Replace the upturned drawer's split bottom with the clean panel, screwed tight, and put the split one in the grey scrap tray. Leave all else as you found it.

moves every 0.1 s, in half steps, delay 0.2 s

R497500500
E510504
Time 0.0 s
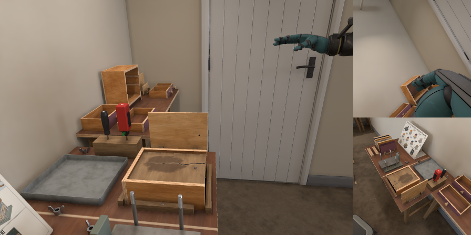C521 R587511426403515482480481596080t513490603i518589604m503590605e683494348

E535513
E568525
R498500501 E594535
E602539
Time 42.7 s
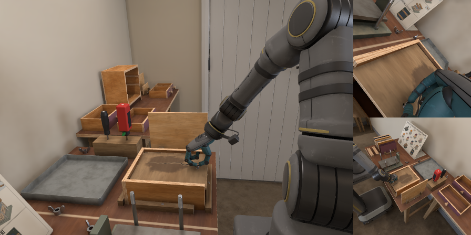C521 R513598393500600500400500502000t515529590i516545592m505537557e562497343

hold
Rt500502499i500499499
Rt501500500i500499500
Rt500499500i500501500
Rt500498500i500502500
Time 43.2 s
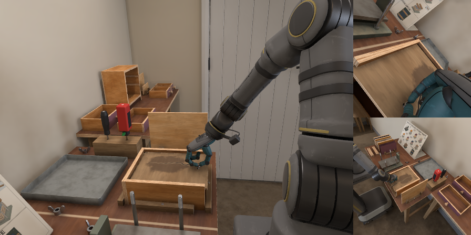C521 R514598393500600500400500502000t515529590i516545592m505537557e562497343

Rt500497500i500503500
Rt499493500i498510500m500500502
Rt500495500i499509500m500499503
Rt500498500m500500504
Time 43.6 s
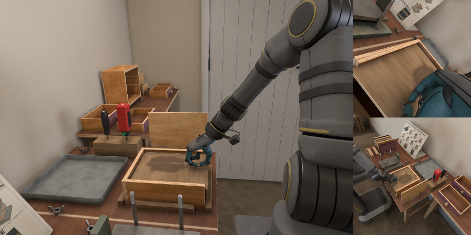C521 R514598393500600500400500502002t515527590i516547592m505537557e562497343

Rm500500504
hold
hold
hold
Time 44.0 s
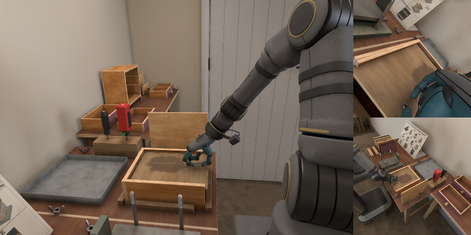C521 R514598393500600500400500502010t515523590i515556592m505536561e562497343

R498484501
R498470501
R497458499
R499460498
R499470498
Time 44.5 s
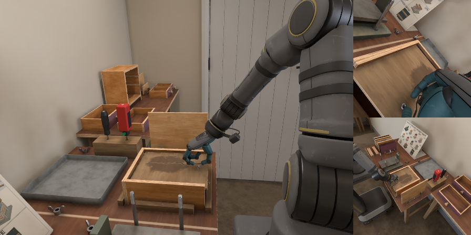C521 R514596393500600500400500502010t515523590i515556592m505536562e561496342

hold
hold
hold
hold
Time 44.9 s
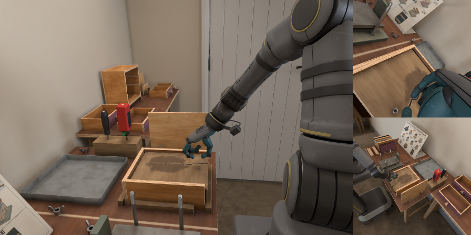C521 R514590393500600500400500502010t515523590i515556592m505536562e560495338

R498500501t500499501i500501502m500500501
Rt500494507i499508508m499501510
Rt500485513i500520513m498510527
Rt500475512i502527510m498534539
Rt499474507i503523504m499550532
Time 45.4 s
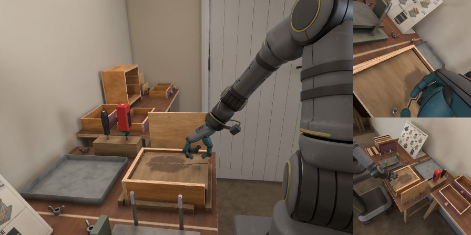C521 R514590393500600500400500502016t515520595i514561598m505536568e560495338

Rt499481501i503512500m500537516
Rt498491499i502505499m501522502
Rt499496498m500511499
Rt499498499
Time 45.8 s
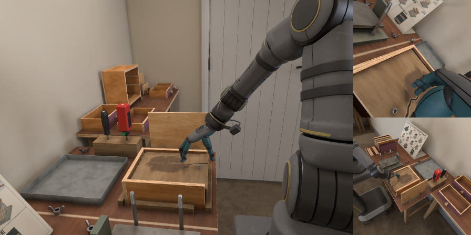C521 R514590393500600500400500502079t514492604i517588605m503581606e560495338

hold
Rm500501500
hold
hold
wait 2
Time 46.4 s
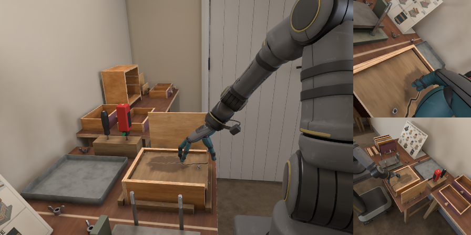C521 R514590393500600500400500502080t513490603i517587605m503590605e560495338

hold
R507498505491510501500t500508501i500497500m500497500
R517496509482520501500t500514501i500492500m500491500
R527496515470534504500t500516501i500489500m500488500
R535494517461542504500t500514500m500488500
R540494518456548504500t500514500i500491499m500488500
R541494520455550505500t500513500i500488500m500488500
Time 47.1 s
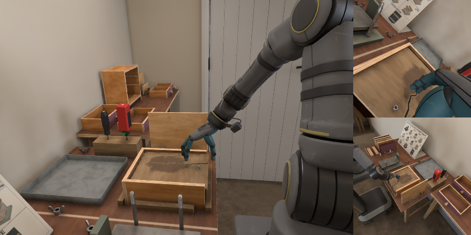C521 R516590394499600492401500512066t513502604i517579606m503582605e561495339

R541494520455550505500t500513500i500487500m500488500
R541496520455550505500t500504500i500488500m500488500
R543496519454550504500t500502500i500495500m500490500
R543496519454550504500t500502500i500495500m500495500
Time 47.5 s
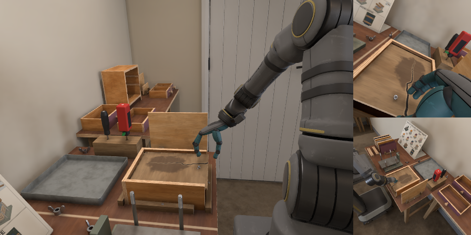C521 R523589396490594468408503539036t513517604i517566605m504567605e563497343

R542496517454550504500m500496500
R538498515455550505500t500499500i500499500m500499500
R534502511455550505500t501506499i500496499m500497499
R531504510455550505500t500501500i500499500m500499500
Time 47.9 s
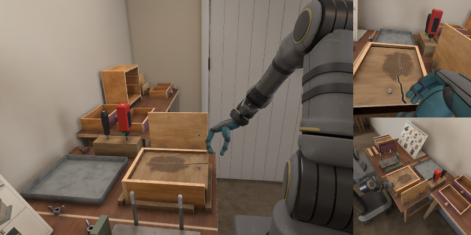C521 R530588399475582448423515562025t513520604i517558605m504558605e566500346

R528506505454550504500t500504500i500497500m500498500
R525506504454550504500t500509498i500494499m500497499
R522508501454550504500t500499500i501500500m500501500
R518510499455548505500
